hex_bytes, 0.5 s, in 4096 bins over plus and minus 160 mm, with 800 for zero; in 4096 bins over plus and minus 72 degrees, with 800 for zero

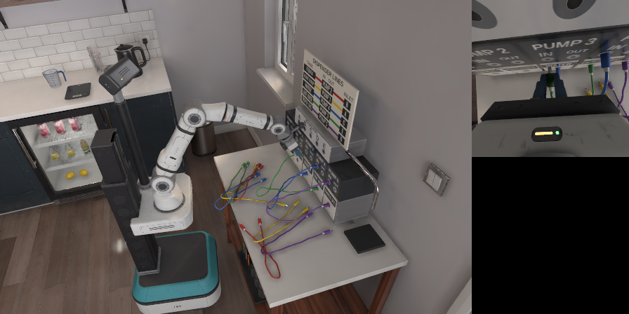R 248 1024 1287, 49 86 14, 27 1 -96, 14. Base. Camera 1997, -4 63 78, 100 6 0

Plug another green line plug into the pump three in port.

8C87D987A800800800FFF800800800
